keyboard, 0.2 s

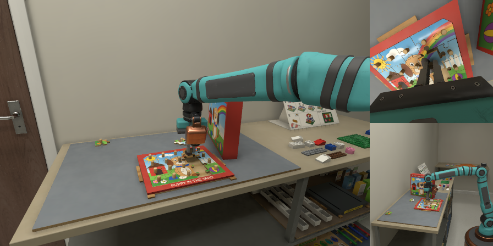R 28 336 697, 0 100 0, 99 0 14, 10. Camera 400, 0 31 95, 100 -1 0

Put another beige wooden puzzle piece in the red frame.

> d2 f11 x10
